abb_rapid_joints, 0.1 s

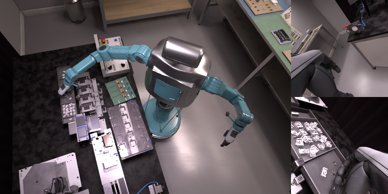R joints 9 67 0 69 60 -48 12, 445 -673 291, 0 0 -100, 87 -48 0, 0, tips 17 35 106, 19 55 108, 7 44 68. L joints -29 37 67 139 71 -92 -2, 265 465 424, 0 0 -100, -100 -1 0, 39, tips 15 -10 124, 15 -84 125, 6 -44 74. Torso joints 319. Base. Camera 798 84 1634, -42 -15 -89, -45 89 6
T_ROB_R: MoveAbsJ [9.3,67.0,0.3,68.8,59.9,-48.4,12.4], vmax, fine, tool0;
T_ROB_R: g_MoveTo 0.0;
T_ROB_R: Set_thumb [17.4,35.4,105.9];
T_ROB_R: Set_index [18.6,55.4,107.9];
T_ROB_R: Set_middle [6.8,43.6,68.1];
T_ROB_L: MoveAbsJ [-29.3,36.9,66.9,138.6,71.5,-91.8,-1.6], vmax, fine, tool0;
T_ROB_L: g_MoveTo 39.0;
T_ROB_L: Set_thumb [15.1,-9.8,124.1];
T_ROB_L: Set_index [14.8,-84.0,125.3];
T_ROB_L: Set_middle [6.1,-43.8,74.1];
Set_torso [319.4];
Set_base [0.0,0.0,0.0];

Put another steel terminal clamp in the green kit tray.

T_ROB_R: MoveAbsJ [8.7,67.7,0.9,69.6,60.3,-49.0,12.9], vmax, fine, tool0;
T_ROB_R: Set_thumb [17.7,37.7,104.9];
T_ROB_R: Set_index [19.0,53.5,106.8];
T_ROB_R: Set_middle [6.7,43.5,68.0];
T_ROB_L: g_MoveTo 39.2;
T_ROB_L: Set_thumb [14.4,-9.3,124.1];
T_ROB_L: Set_index [14.9,-83.4,125.3];
T_ROB_L: Set_middle [6.1,-43.8,74.2];
Set_base [-0.1,-0.1,0.0];
